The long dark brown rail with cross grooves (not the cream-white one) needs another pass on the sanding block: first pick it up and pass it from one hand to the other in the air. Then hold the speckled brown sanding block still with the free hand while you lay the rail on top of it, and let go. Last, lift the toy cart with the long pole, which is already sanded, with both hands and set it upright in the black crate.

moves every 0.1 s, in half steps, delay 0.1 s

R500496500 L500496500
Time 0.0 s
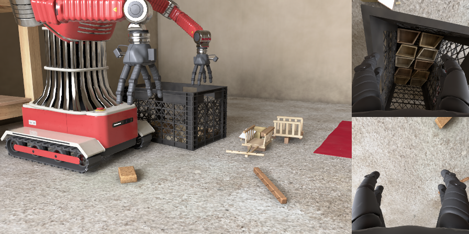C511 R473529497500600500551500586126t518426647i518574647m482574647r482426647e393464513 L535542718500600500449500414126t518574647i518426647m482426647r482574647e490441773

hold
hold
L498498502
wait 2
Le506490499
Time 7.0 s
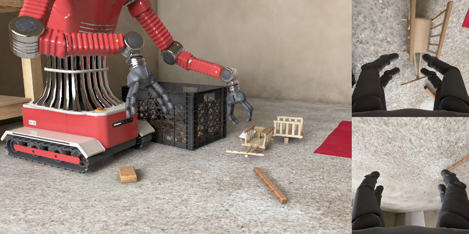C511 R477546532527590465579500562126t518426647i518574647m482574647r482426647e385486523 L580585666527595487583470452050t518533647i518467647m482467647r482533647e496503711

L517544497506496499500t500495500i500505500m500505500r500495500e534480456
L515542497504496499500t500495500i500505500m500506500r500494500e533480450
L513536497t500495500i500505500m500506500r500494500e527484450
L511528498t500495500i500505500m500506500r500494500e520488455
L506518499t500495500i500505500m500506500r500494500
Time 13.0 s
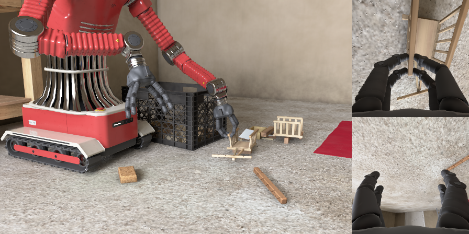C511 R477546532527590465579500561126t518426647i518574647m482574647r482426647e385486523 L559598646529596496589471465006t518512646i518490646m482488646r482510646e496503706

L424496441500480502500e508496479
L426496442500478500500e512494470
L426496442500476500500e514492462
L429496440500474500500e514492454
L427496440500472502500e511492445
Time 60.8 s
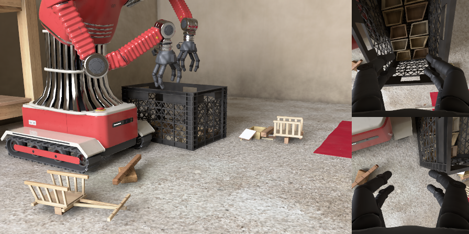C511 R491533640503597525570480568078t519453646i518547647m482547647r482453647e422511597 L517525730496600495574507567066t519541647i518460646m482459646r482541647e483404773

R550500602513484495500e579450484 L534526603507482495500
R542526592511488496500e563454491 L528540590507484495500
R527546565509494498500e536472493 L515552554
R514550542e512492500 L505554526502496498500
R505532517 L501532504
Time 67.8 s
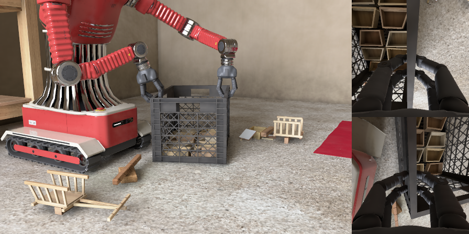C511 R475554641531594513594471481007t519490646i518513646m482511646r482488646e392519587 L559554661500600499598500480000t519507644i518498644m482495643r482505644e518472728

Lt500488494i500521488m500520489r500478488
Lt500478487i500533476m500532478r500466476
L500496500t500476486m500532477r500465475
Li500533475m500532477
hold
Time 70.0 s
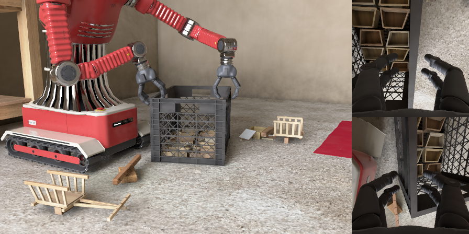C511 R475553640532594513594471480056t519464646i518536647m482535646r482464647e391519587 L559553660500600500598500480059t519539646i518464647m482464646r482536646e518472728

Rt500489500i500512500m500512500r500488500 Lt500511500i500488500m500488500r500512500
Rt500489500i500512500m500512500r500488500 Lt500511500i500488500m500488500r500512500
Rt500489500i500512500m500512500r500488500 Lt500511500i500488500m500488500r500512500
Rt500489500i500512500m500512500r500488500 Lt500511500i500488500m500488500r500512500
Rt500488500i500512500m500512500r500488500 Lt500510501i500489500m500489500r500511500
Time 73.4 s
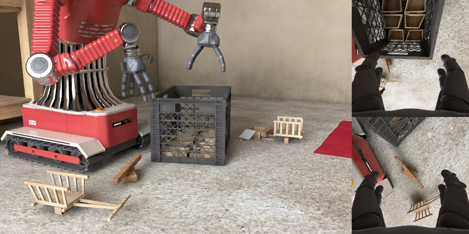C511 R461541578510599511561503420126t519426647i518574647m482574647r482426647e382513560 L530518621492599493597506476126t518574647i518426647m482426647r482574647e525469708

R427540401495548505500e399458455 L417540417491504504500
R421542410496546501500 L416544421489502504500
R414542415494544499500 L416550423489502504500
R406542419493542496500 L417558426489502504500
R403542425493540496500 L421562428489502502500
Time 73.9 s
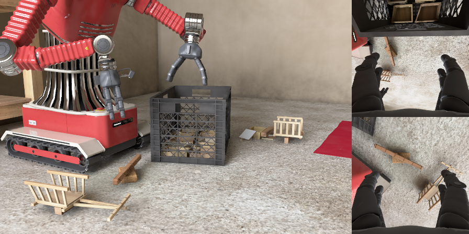C511 R439553552512599502519500402126t519426647i518574647m482574647r482426647e350499548 L506531598487598484596508473126t518574647i518426647m482426647r482574647e518482689

R400544428493538494500 L426570434487502501500e462540455
R398544432493536492500 L429576436486504499500
R399542436493532492500 L438582444486502499500
R396544440494530491500 L442592447484502499500
R396546442494528491500 L456602454482502498500
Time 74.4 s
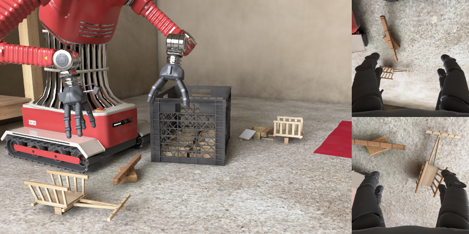C511 R416564535516598494491496401126t519426647i518574647m482574647r482426647e330489554 L490550583486596475595506470126t518574647i518426647m482426647r482574647e510490680

R395548446494526491500 L469608463482502496500
R400552449494524489500 L486612470483502494500
R410556453494522489500e472482535 L501604476485502495500
R438558463495516493500 L507586477487500495500
R472556476497508495500 L501564476491500494500
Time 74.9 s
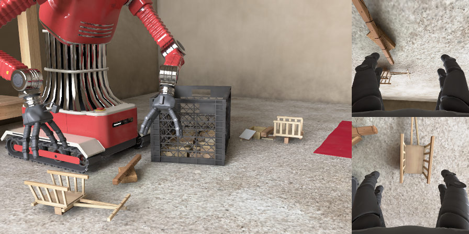C511 R391578521523596486469494405126t519426647i518574647m482574647r482426647e316480566 L485578573488592463595500468126t518574647i518426647m482426647r482574647e496500675

R494540489 L498538481
R501516496
L502500500
hold
hold
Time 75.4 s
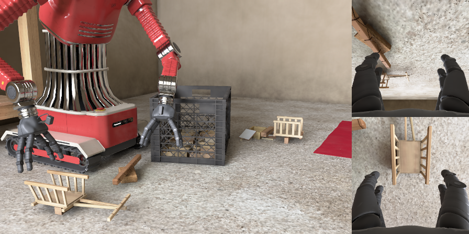C511 R389585519525596485467493406126t519426647i518574647m482574647r482426647e318483566 L485585570490591460595497468126t518574647i518426647m482426647r482574647e491502671

hold
R503516495500502500500
R508536489
R509548488500504500500
R508548489502504498500
R510544492
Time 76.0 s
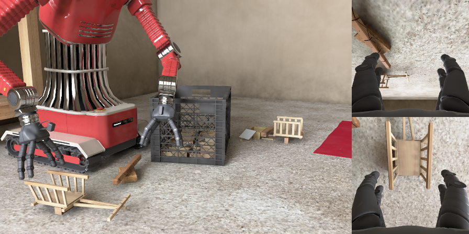C511 R390592517524596484465493406126t519426647i518574647m482574647r482426647e322487566 L485585570490591460595497468126t518574647i518426647m482426647r482574647e491502671

R510538492500500500500
R509530494
R505520497
R502510498
hold
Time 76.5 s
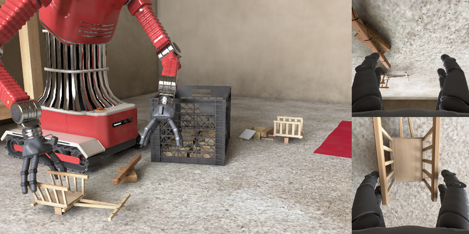C511 R393602515524596485464494407126t519426647i518574647m482574647r482426647e329493565 L485585570490591460595497468126t518574647i518426647m482426647r482574647e491502671

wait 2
Rt500504500i500496500m500496500r500503500
Rt500507500i500493500m500493500r500507500
Rt500510500i500490500m500490500r500510500
Rt500510500i500490500m500490500r500510500
Rt500509500i500490500m500490500r500510500
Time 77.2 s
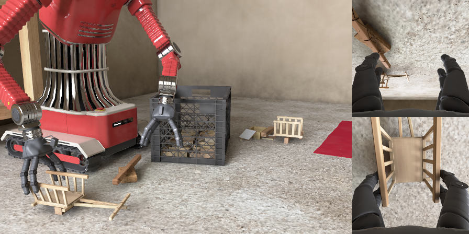C511 R393602515524596485464494407114t519435647i518565647m482566647r482435647e329494565 L485585570490591460595497468126t518574647i518426647m482426647r482574647e491502671

Rt500506500i500496500m500503500r500498500
Rt500496500m500499500r500501500
Rt500501502i500490502m500489502r500509502
Rt500507502i500482502m500477502r500520502
Rt500513502i500480502r500519502
R513498497500496500500t500513502m500484502
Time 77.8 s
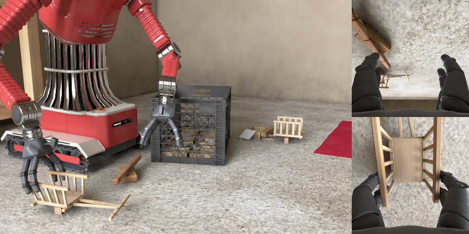C511 R393602515524596485464494407107t519436647i518560647m482559647r482440647e329494565 L485585570490591460595497468126t518574647i518426647m482426647r482574647e491502671

R537500489500486500500
R563500480500478500500t500510502i500481502
R578500477500472500500
R586500479500468500500
R590500482500466500500
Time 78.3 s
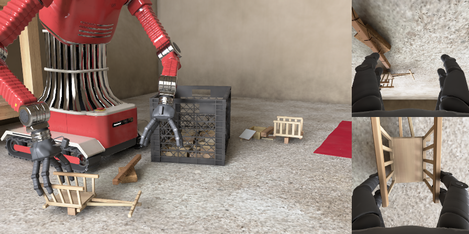C511 R404602512526596488478494403106t519438647i518559647m482559647r482441647e336496558 L485585570490591460595496468126t518574647i518426647m482426647r482574647e491502671

R587500483500466500500
R582500488500466500500
R581500492500466500500
R580500496500466500500
R575500501500466500500
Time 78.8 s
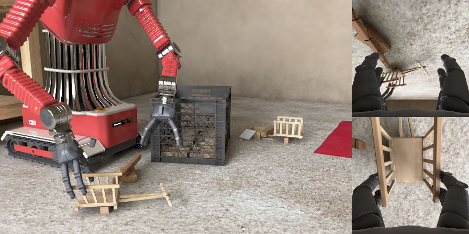C511 R425602508528596497508494400106t519438647i518560647m482559647r482441647e352499548 L485585570490591460595496468126t518574647i518426647m482426647r482574647e491502671

R574500505500466498500
R572500509500466500500
R567500512500468500500
R564500517500468500500
R561500521500466500500
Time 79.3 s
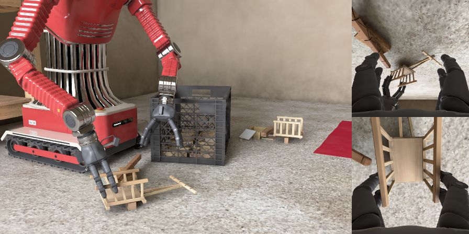C511 R445602510528596506540494408106t519438647i518560647m482559647r482441647e371502543 L485585570490591460595496468126t518574647i518426647m482426647r482574647e491502671

R560500525500466500500
R557500528500466500500
R552500533500468500500
R552500537500466500500
R548500543500466500500
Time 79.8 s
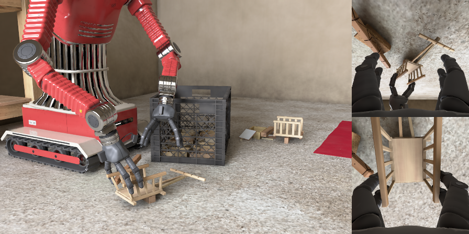C511 R459602516526596514563494423106t519438647i518560647m482559647r482441647e382503542 L485585570490591460595496468126t518574647i518426647m482426647r482574647e491502671

R544500546500466500500
R539500549500468500500
R538500553500468500500
R535500558500466500500
R530500561500468500500
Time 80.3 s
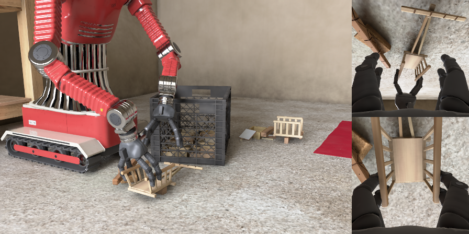C511 R470602527520596521584494445106t519438647i518560647m482559647r482441647e393504544 L485585570490591460595496468126t518574647i518426647m482426647r482574647e491502671

R526500561500470500500e525504509
R521500555500474500500e521502508
R512500539500482500500
hold
hold
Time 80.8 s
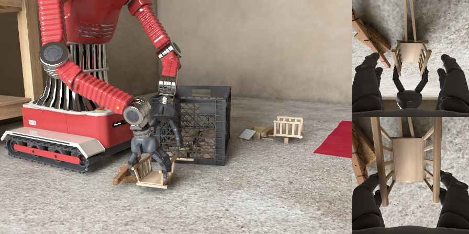C511 R476602541515596525594494467106t519438647i518560647m482559647r482441647e399505546 L485585570490591460595496468126t518574647i518426647m482426647r482574647e491502671

hold
L499518494
L499538485
L497550483498498502500
L498550481
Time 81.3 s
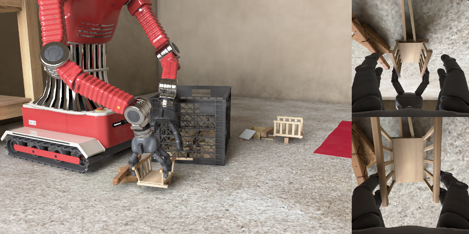C511 R476602541514596525595494468106t519438647i518560647m482559647r482441647e399505546 L485589569489591460595497468126t518574647i518426647m482426647r482574647e489503668

L497546483
L495538483
L497530487
L498520489
L499510494
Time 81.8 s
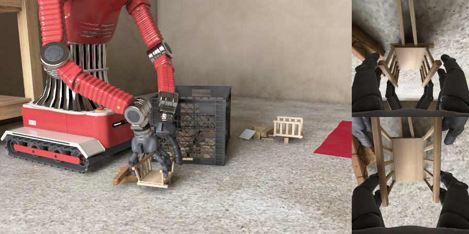C511 R476602541515596525595494468106t519438647i518560647m482559647r482441647e399505546 L484601564489590459595497468126t518574647i518426647m482426647r482574647e479502655

Li500501500
Rt500510502m500484503
Lt501500500i500503501
Li500502501m500502500r500498500
Lm500505500r500495500
Lm500508500r500492500
Lm500510500r500490500
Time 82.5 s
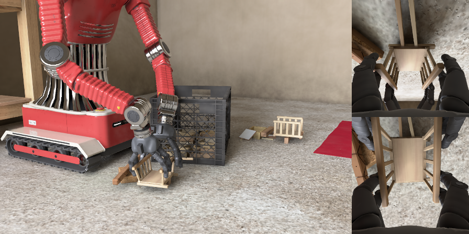C511 R476602541515596525595494468106t519438647i518560647m482559647r482441647e399505546 L484602564489590459595497468126t519574647i518424646m482431647r482569647e478501654

Lm500510500r500490500
Lt499497501i500506502m500501501r500499501
Lt499491502i500514504m500506502r500494502
Lt500486504i500522506m500514503r500486503
R498496502 L500492500t500487504i500521506m500520503r500482503
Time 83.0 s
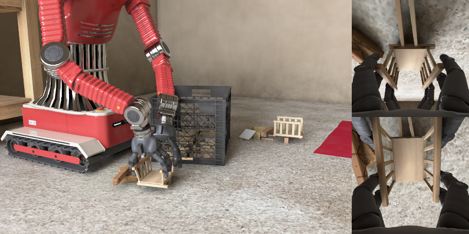C511 R476602541515596525594494468106t519438647i518560647m482559647r482442647e399505546 L484602564489590459595497468122t518568648i518430648m482439648r482561648e478501654

R500474500 L501472496
R501446494 L502444490i500516504r500483502
R504418489 L505414485r500484502
R504402489 L506398483m500516502e554484527
R505388487 L506386483
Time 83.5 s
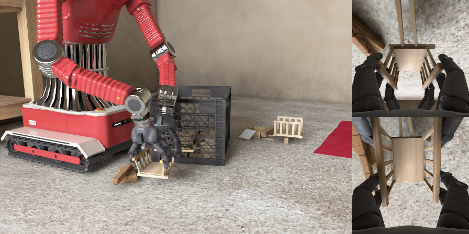C511 R477588539515596525594494468106t519437647i518560647m482559647r482442647e393502541 L485588562489591459595497468120t519569648i518432648m482440648r482560649e487501661

R505384487 L506382483
R504382491 L505380485i500514504
R504382493 L507380487
R504384499500502500500 L508384493500502500500
R505384505 L508382500
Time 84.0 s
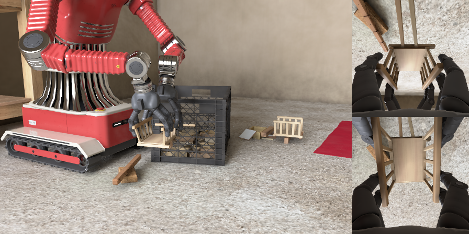C511 R479559536515596525594494467106t519438647i518560647m482559647r482442647e388495532 L486559559490590459595496468121t519568648i518432648m482439648r482560649e499494665

R507384518 L510382512
R510390529500502502500e515478479 L514388523500500502500e547468522
R517396548e524484484 L518394541500502502500e550468535
R520406563500502500500m500482503r500515502 L521406555e547472549
R522422580500502500500 L526420573
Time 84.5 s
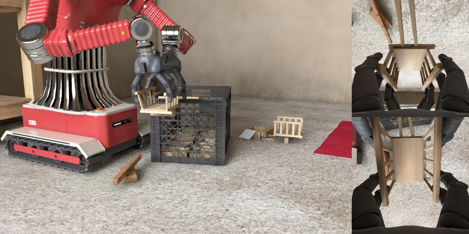C511 R481534543515596524594494466106t519438647i518560647m482559647r482442647e391491527 L489534566489590458594496466121t519568648i518432648m482439648r482560649e508488670

R526436591500502500500 L529434586500502500500
R532450603500502500500 L533448597
R531462607500502500500 L535462599
R532474611e565508530 L534472603500502502500
R532480613500502500500e568500526 L535478607
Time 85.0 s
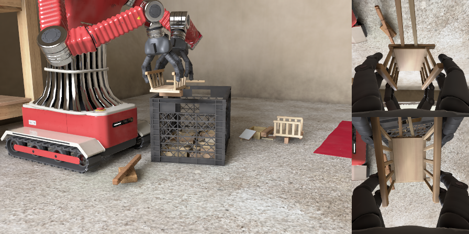C511 R489521567515596523593494464106t519437647i518560647m482559647r482441647e404493532 L497521590488590458594496465121t519568648i518432648m482439648r482560649e517484691

R531486615e568504537 L535486609
R531494615500502500500e565514552 L533492607
R531498615 L533496609502500500500t501491502i499514504r499483502
R530502612 L531498607
R530506612502502500500 L531502607500500500500e481452610
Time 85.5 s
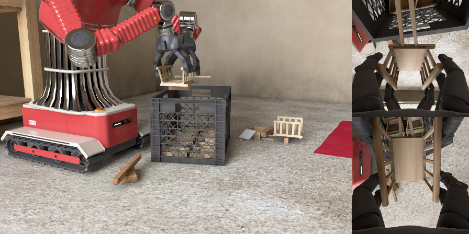C511 R498519598515596523593494463106t519437647i518560647m482559647r482441647e424495546 L507520620487590459593497464119t519567648i518432648m482440648r482560649e517475726

R529508614 L531506608i499514504m499517502r499483502e475444611
R526510610 L529508604500500500500e471442600
R523512605500502498500 L527510597e467442589
R521512596 L524510591500500498500
R520512592 L521508586
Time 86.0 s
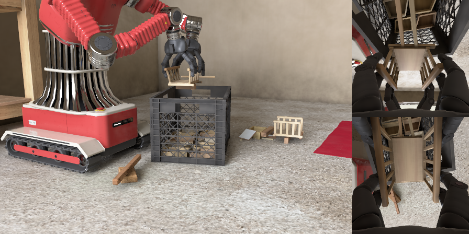C511 R505523625516596523592494462106t518437647i518560647m482559647r482441647e436497564 L514523647487590459593497463119t520567648i518432648m482440648r482560649e510460752

R516510581 L519508575502500500500
R513508574 L516506569
R513506566 L514502560
R512502560 L513500554
R510498551 L513496546
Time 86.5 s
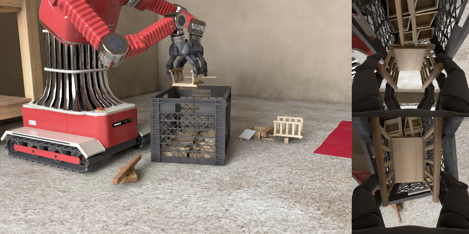C511 R509525642516596524592494462106t519437647i518560647m482559647r482441647e442497577 L518525664486590460592497462119t520567648i518432648m482440648r482560649e503448763

R507494544 L510492539
R505492534 L506488528
R505490526 L506488520
R501492515 L504490509
hold
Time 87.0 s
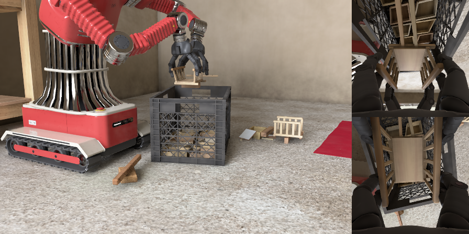C511 R511524649516596524592494462106t519438647i518560647m482559647r482441647e445495583 L520524671486591460592497462119t520567648i518432648m482440648r482560649e500441767

R499498504500500500500
hold
R497502504 L500500498
R497522504e493504494 L498520498t499493502i500513504m500517503r500482502
R497550504e487512495 L500546498
R500578502e478520497 L500574498
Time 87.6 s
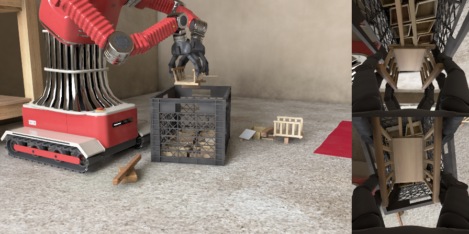C511 R511525649516596524592494461106t519437647i518560647m482559647r482441647e444496583 L520525671486591460592497462119t520567648i518432648m482440648r482560649e500442767

R499594504e471526502 L500592498500498498500
R497606504e471524504 L498604498
R498606502500500498500 L498604498
R498604502 L498602498
R500600502502500500500 L500598498
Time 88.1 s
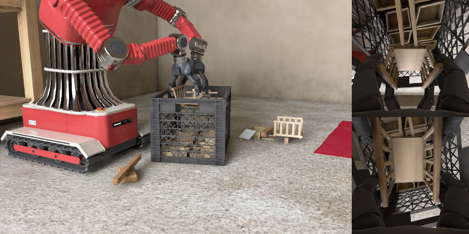C511 R511549649516596524592494462106t519437647i518560647m482559647r482441647e438501583 L520549671486591460592497462120t519567648i518431648m482439648r482559649e502455762

R502592502 L502590498e502554470
R500586502 L502584498
R500574502 L500572498
R498570502 L498568498
R500560502 L500558498
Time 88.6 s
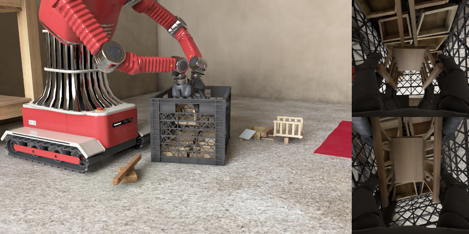C511 R511575649516596525592494462106t519437647i518559647m482559647r482441647e435504589 L520574671486591460593497462120t519567648i518431648m482439648r482559649e501471754

R498552502 L500552498
R500544502 L500542498
R500538502 L500536498
R500528502 L500528498
R498520502 L500520498
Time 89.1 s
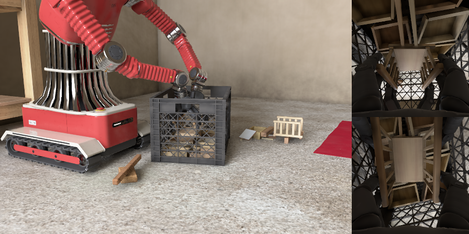C511 R511586649516596525592494462106t519437647i518559647m482559647r482441647e435504594 L520586671486591460593497462119t519567648i518431648m482439648r482559649e500478750

hold
R500502502 L500500498i500512503r500481502
hold
hold
R498498502 L500498498
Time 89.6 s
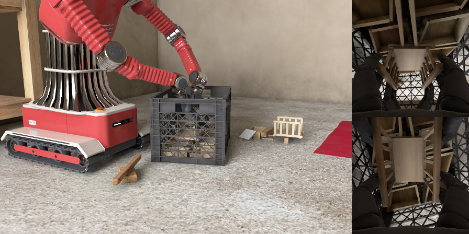C511 R511589649516596525592494462106t519437647i518559647m482559647r482441647e436503595 L520589671486591460593497462119t519567648i518432648m482439648r482559649e500480748

R498502502 L500502498
R498508502 L500506498
R500508502 L500508500
R500508502 L500508500
R500508502 L500508500
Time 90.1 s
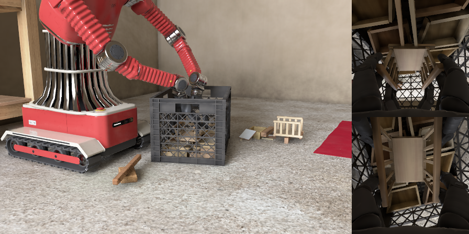C511 R511591649516596525592494462106t519437647i518559647m482559647r482441647e436503597 L520591671486591460593497462118t519567648i518432648m482439648r482559649e499481747

R498510502 L500508498
R498496502 L500496500
R498496502 L498496500
hold
hold
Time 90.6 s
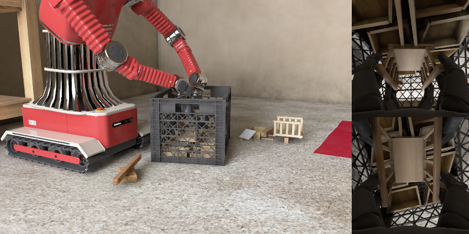C511 R511592649516596525592494462106t519437647i518559647m482559647r482441647e436503597 L520591671487591460593497462118t519566648i518432647m482439648r482559649e499481747

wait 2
Lt500497501i500507502m500511502r500489502
Lt500499500i500501500m500502500r500498500
Lt500501500i500499500m500499500r500501500
hold
Lt500501501i500500501m500500501r500500501
Li500500501m500500501r500500501
Lt500503500i500500501m500498501r500503500
Lt500504499i500500501m500493500r500510499
Lm500491499r500511498
Lt499502499i500501501m500492498
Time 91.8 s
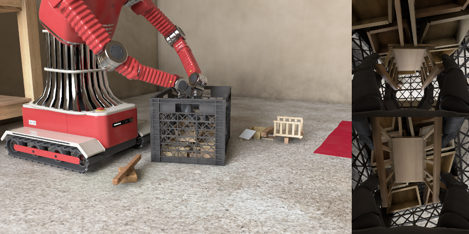C511 R511592649516596525592494462106t519437647i518559647m482559647r482441647e436503597 L520591671487591460593497463126t519575647i518425646m482428648r482570648e499481747

Lm500498499r500504499
R500498502
R500500502 L500492500
L503480507t500499500i500503501
L505466513
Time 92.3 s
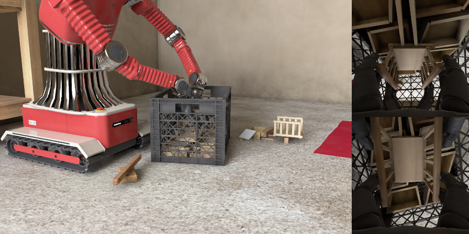C511 R511592649516595525592494461106t519437647i518559647m482559647r482441647e436503597 L520591671487591460593497462126t518576646i518425646m482426647r482574647e499481747

L506456520i500503501
L508448522i500501500
Rt500509502i500480502m500482502r500516502 L508450522i500499500
L507456518
hold
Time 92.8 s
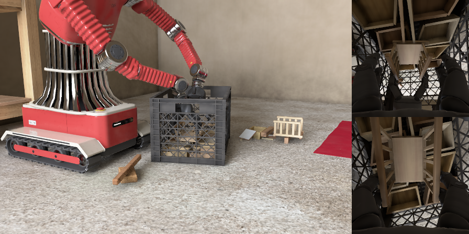C511 R511592649516595525592494461106t519437647i518559647m482559647r482441647e436503597 L522580676487591460593497463126t518574646i518427647m482426647r482574647e500473754

L499490504
hold
hold
Rt500506501i500488501m500490501r500510501 L502478509t500496500i500503500m500503500r500497500
Rt500501500i500498500m500498500r500502500 L507456516t500493500i500506500m500506500r500494500
Rt500499500i500501500m500500501r500499500 L512434519502500500500t500490500i500509500m500509500r500491500
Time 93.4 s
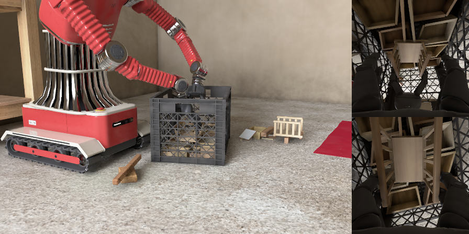C511 R511592649516595525592494461107t519436647i518559647m482559647r482441647e436503597 L522575678487591460593497463126t518572647i518428647m482428647r482572647e500467757

R500496500m500500501 L516418513504498501500t500490500i500510499m500510499r500490499
Rt500499501i500500501m500500501r500499501 L520410502506498499500t500491500i500510499m500510499r500490499
Ri500500501 L526406491506498499500t500493500i500510499m500510500r500490499
Rt500497500i500503501m500502501r500497501 L529406479508496500500t500495500i500510500m500511500r500490500
Rt500494499i500509500m500508500r500492500 L533408470510494500500t500495500i500511500m500511500r500489500
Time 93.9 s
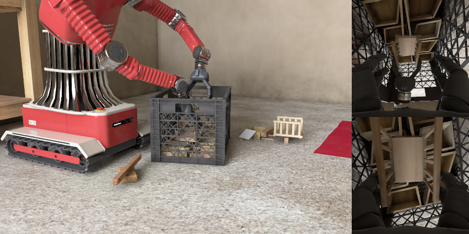C511 R511592649516596525592494462113t519433647i518562647m482563647r482437647e436503597 L528554679488592464593498464098t518558647i518444646m482443646r482556646e502455762

Rt500491498i500511499m500513499r500487499 L537414459515494499500t500494500i500511500m500512500r500488500
R498494500t500494499m500511499r500488498 L539422449517494497500t500493500i500511500m500506500r500489500
R496476497t500498500m500504499r500495499 L541432439519492498500t500492500i500505500m500506500r500495500e542524447
R495456493m500499501r500501501 L547442432519492496500t500492500i500504500m500504500r500497500
R497434493r500503501 L550456427522492494500t500499500m500502500
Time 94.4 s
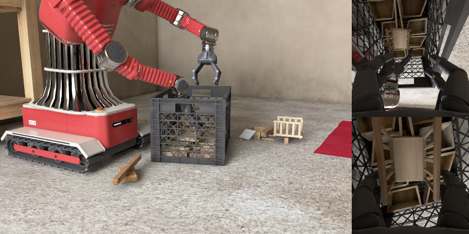C511 R511590649516596525592494462126t519425646i518574647m482576646r482423646e435503596 L537536669491596475595501470076t518549647i518457647m482455646r482543646e508457755

R499420496m500499500 L549468422522490494500t500496500i500514499m500513499r500486499
R503404496 L552480415522490494500t500501500i500501500m500501500r500499500
R503398496e509494467 L550494416520492494500t500497500
R503398496 L544514423518494493500t500497500
R502406498 L537528438515496495500
